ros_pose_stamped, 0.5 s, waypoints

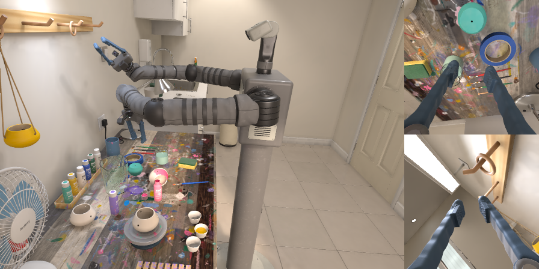R 728 -1 630, 32 75 58, 75 18 -64, 26. L 594 -33 181, -9 -21 -97, 91 -41 0, 46. Camera 184 1088 714, 7 -92 -39, -99 -10 5
right_pose: {position: {x: 0.7275, y: -0.0008, z: 0.6302}, orientation: {x: -0.452, y: -0.060, z: -0.455, w: 0.765}}
right_gripper: {position: 0.0263}
left_pose: {position: {x: 0.5935, y: -0.0326, z: 0.1811}, orientation: {x: 0.834, y: 0.539, z: -0.098, w: 0.064}}
left_gripper: {position: 0.0460}

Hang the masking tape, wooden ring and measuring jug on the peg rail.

right_pose: {position: {x: 0.7275, y: -0.0009, z: 0.6302}, orientation: {x: -0.452, y: -0.061, z: -0.455, w: 0.765}}
left_pose: {position: {x: 0.6176, y: -0.0588, z: 0.1192}, orientation: {x: 0.787, y: 0.604, z: -0.103, w: 0.078}}
